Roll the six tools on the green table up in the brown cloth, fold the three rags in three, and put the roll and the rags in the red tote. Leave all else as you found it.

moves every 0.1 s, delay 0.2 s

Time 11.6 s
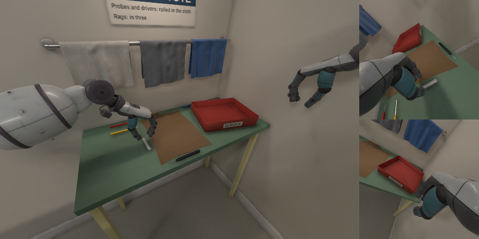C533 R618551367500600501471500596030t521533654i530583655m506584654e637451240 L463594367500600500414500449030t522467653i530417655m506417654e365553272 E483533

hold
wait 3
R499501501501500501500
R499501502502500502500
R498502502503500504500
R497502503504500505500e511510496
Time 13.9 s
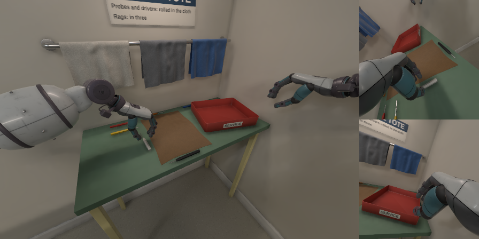C533 R604558384461580545495449586030t521533654i530583655m506584654e668495238 L463594367500600500413500450030t522467653i530417655m506417654e366553273 E483533

R474517513502507507500e511548520
R470518511501506506500e507548524
R465519509499506505500e504547527
R462519507497505504500e501545529
R457519504495503502500e498541531
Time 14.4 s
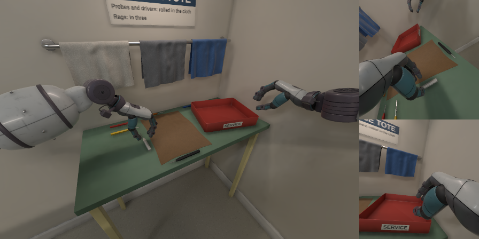C533 R590566391457572554512445583030t521533654i530583655m506584654e674520249 L463595367500600500413500450030t522467653i530417655m506417654e366553273 E483533

R454520501494501500500e494539535
R450520497493500499500
R448518494492498497500
R446519489491497496500
R446516485491495494500e483525539
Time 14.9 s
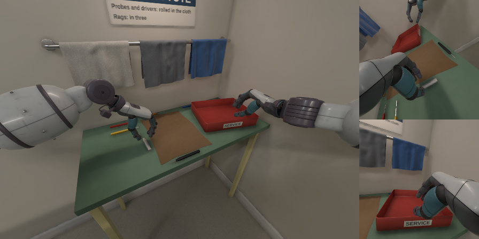C533 R567577392457577547516455588030t521533654i530583655m506584654e670539267 L463595367500600500413500450030t522467653i530417655m506417654e366554273 E483533

R446515481491493493500e480520539
R447511478491492492500e479515539
R450511475491491491500e477513538
R454509473492490490500e478508535
R458508471492489489500e477504534
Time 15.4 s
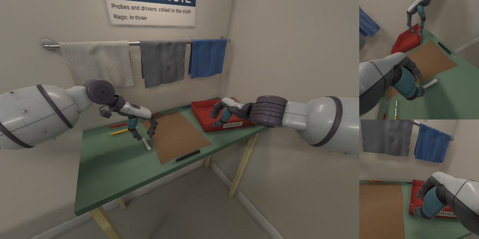C533 R539585382463588529502469595030t521533654i530583655m506584654e660549287 L463595367500600500413500450030t522467653i530417655m506417654e366553273 E483533

R462506470493489489500e477501532
R465505470494489489500e477501530
R470503471494489489500e477499528
R475503472494489489500e479499525
R479502473495490490500e480496522
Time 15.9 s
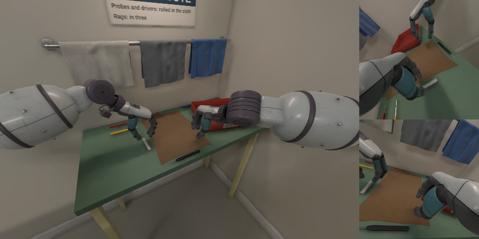C533 R521589368475596514481481596030t521533654i530583655m506584654e651551301 L463595367500600500413500450030t522467653i530417655m506417654e366553273 E483533

R483502476496490490500e483496519
R486501479497491491500e484495517
R489501481498493492500e485495515
R491500484498494494500e487495512
R494500488498495495500
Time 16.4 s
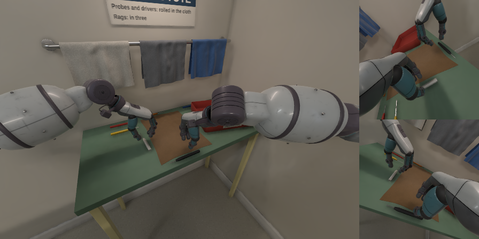C533 R510591353493600503460495592030t521533654i530583655m506584654e639548314 L463595367500600500413500450030t522467653i530417655m506417654e366553273 E483533

R496500491498496496500 L500500500
R498500495
R499500498500499499500
hold
hold
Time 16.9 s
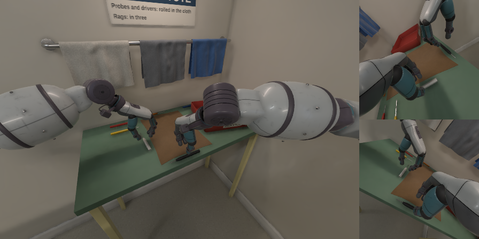C533 R508591348500600500454500589030t521533654i530583655m506584654e636547316 L463594367500600500413500450030t522467653i530417655m506417654e366553273 E483533

Rt500502500i500499500
R500502500t500503500i500497500m500497500
R501505501t500505499m500499500
R502509501t500501500
R503512502t500501500
R504514502t500499500m500498500
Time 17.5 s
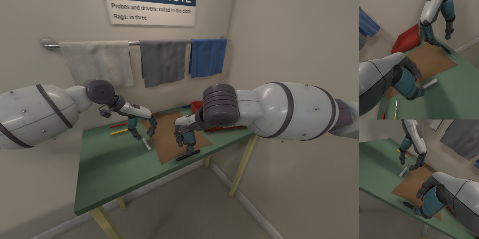C533 R508592348500600500453500589025t521536653i530580655m506582654e636548316 L463594367500600500413500450030t522467653i530417655m506417654e366553273 E483533

R504515502
R502514501
R501513500
R501510500e502501498
R500509500e501500499
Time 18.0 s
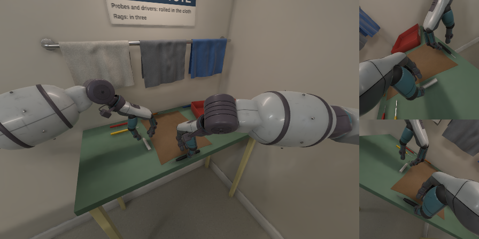C533 R510599348500600500454500589025t521536653i530580655m506581654e638551314 L463594367500600500413500450030t522467653i530417655m506417654e366553273 E483533

R500507500
R500505500
R500503500
hold
hold
